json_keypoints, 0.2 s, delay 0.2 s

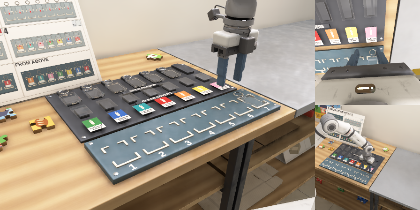R 599 -150 40, -1 0 -100, 36 -93 0, 51. Camera 0 197 317, 85 -23 -47, -24 -97 2
{"arm": {"points": [599.9, -150.3, 160.0, 586.4, -116.8, 40.1, 612.2, -183.3, 39.9]}}

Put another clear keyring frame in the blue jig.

{"arm": {"points": [682.0, -92.0, 160.1, 668.9, -58.4, 40.2, 694.7, -124.9, 39.9]}}
